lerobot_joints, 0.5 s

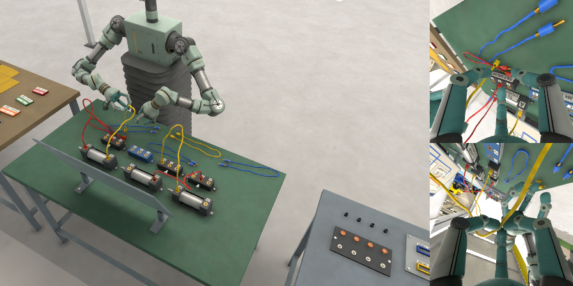R joints 42 29 -57 118 -117 51 55, 410 89 207, 7 94 -34, -100 7 0, 6, tips 0 -11 132, 9 6 132, -9 6 132. L joints 23 48 -36 135 90 -89 17, 374 128 117, 22 -58 -79, -28 74 -62, 40, tips 0 28 147, 24 -14 147, -25 -14 146. Torso joints 435. Base. Camera 1329 1013 1234, -64 -28 -71, -46 89 6
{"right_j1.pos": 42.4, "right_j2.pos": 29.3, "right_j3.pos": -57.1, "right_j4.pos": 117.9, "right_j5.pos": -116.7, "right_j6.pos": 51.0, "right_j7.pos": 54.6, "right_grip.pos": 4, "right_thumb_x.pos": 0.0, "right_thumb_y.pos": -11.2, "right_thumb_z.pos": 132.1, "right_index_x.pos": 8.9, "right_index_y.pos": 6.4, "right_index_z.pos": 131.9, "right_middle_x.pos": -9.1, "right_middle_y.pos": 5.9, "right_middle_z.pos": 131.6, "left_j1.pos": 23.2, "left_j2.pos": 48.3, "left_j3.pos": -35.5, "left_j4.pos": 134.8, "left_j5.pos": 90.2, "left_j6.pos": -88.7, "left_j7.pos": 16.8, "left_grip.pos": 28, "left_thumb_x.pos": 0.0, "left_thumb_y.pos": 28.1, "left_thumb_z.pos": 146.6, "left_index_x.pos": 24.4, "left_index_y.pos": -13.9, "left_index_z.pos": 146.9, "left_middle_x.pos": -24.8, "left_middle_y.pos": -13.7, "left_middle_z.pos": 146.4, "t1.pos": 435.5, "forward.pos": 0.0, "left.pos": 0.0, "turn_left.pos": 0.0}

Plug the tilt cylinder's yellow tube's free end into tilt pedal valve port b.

{"right_j1.pos": 42.4, "right_j2.pos": 29.3, "right_j3.pos": -57.1, "right_j4.pos": 118.0, "right_j5.pos": -116.8, "right_j6.pos": 51.0, "right_j7.pos": 54.7, "right_grip.pos": 0, "right_thumb_x.pos": 0.0, "right_thumb_y.pos": -7.7, "right_thumb_z.pos": 130.0, "right_index_x.pos": 4.7, "right_index_y.pos": 3.4, "right_index_z.pos": 129.0, "right_middle_x.pos": -5.6, "right_middle_y.pos": 2.6, "right_middle_z.pos": 129.1, "left_j1.pos": 23.3, "left_j2.pos": 48.3, "left_j3.pos": -35.6, "left_j4.pos": 134.8, "left_j5.pos": 90.2, "left_j6.pos": -88.7, "left_j7.pos": 16.8, "left_grip.pos": 29, "left_thumb_x.pos": 0.0, "left_thumb_y.pos": 28.1, "left_thumb_z.pos": 146.6, "left_index_x.pos": 24.9, "left_index_y.pos": -13.9, "left_index_z.pos": 146.7, "left_middle_x.pos": -25.0, "left_middle_y.pos": -13.4, "left_middle_z.pos": 146.6, "t1.pos": 435.5, "forward.pos": 0.0, "left.pos": 0.0, "turn_left.pos": 0.0}
